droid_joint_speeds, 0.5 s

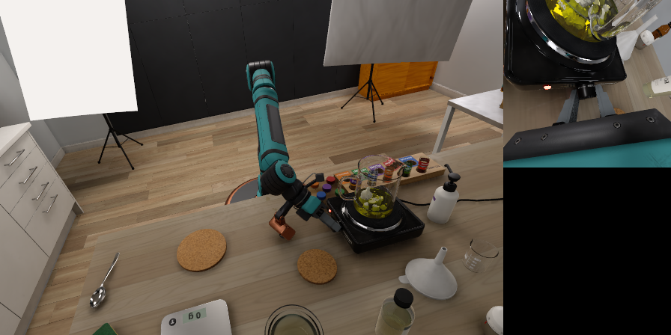R joints 14 -6 115 54 56 41, 682 0 949, 51 56 -65, 81 -5 59, 31. Base. Camera 1166 -327 1603, -79 17 -59, 28 95 -12

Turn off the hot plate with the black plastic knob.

[0.00, 0.00, 0.00, 0.00, 0.00, 0.00, 1.00, 0.000, 0.000, 0.000]
